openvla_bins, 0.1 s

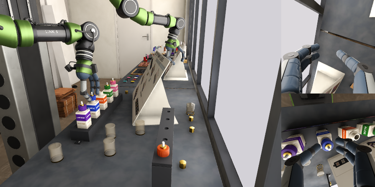R -197 4 771, 8 84 54, 20 -54 82, 35, tips 0 -26 146, 12 25 147, -12 26 147. L 243 -212 1244, 36 91 23, -93 34 12, 40, tips 0 29 146, 12 -28 147, -12 -28 147. Base. Camera 377, -2 -95 -32

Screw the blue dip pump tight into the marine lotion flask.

128 127 128 127 87 114 69 128 128 128 128 128 128 128 128 128 128 128 128 128 128 128 81 128 128 128 128 128 128 128 128 128 128 128 128
